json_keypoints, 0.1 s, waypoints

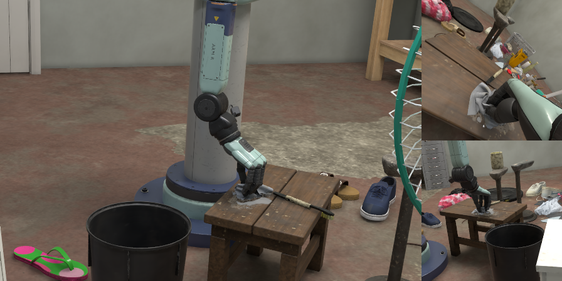R 361 267 285, 0 0 -100, -2 100 0, 0, tips 15 40 125, 22 52 126, 2 46 125, -13 47 121, -28 49 109. Camera 1919 831 995, -86 -38 -33, -42 90 7
{"arm": {"points": [361.7, 267.1, 405.3, 361.6, 257.2, 285.3, 361.3, 277.2, 285.4], "thumb": [15.1, 40.3, 124.6], "index": [22.0, 51.8, 126.1], "middle": [2.5, 46.1, 124.8], "ring": [-12.6, 47.0, 121.2], "little": [-27.9, 48.7, 109.4]}}

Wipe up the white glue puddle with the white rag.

{"arm": {"points": [373.9, 252.6, 403.3, 373.7, 242.1, 283.4, 373.4, 262.1, 283.3], "thumb": [19.3, 76.3, 105.1], "index": [18.7, 29.5, 115.8], "middle": [4.6, 38.3, 120.3], "ring": [-12.5, 46.9, 121.1], "little": [-27.9, 48.6, 109.4]}}
